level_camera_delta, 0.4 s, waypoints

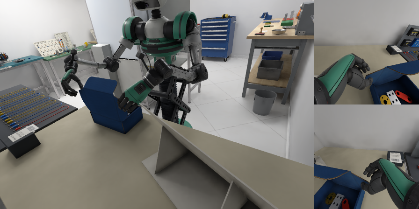R -461 332 781, 59 71 -38, -53 0 -85, 24, tips 15 27 124, 21 65 126, 4 66 125, -13 66 122, -27 69 109. L -180 332 602, -60 71 38, 54 0 84, 23, tips 15 -27 124, 21 -63 126, 4 -65 126, -13 -64 122, -28 -68 109. Base. Camera 1333, -6 51 86, 99 11 0

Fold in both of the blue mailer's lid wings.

R509504493500500500487t500505500i500491500m500492500r500492500l500491500 L490504506500500500484t500493500i500511500m500508500r500510500l500508500 B500500500
